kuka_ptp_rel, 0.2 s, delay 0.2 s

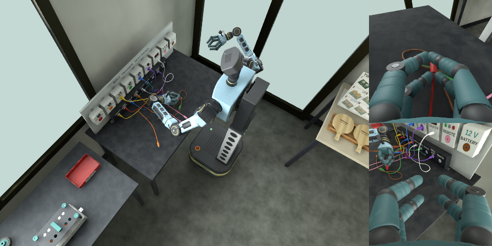R joints -19 39 48 118 105 -84 40, 405 -358 253, 58 70 -42, 77 -64 0, 22, tips 19 -19 131, 19 19 131, -19 19 131, -19 -19 131. L joints 27 23 -28 74 97 -99 -5, 407 71 56, -43 -81 -40, -88 47 0, 0, tips 19 2 131, 19 -8 132, -19 -2 131, -19 14 131. Torso joints 663. Base. Camera -210 946 1731, 24 -39 -89, -82 -57 3

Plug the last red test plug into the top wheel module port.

; hold
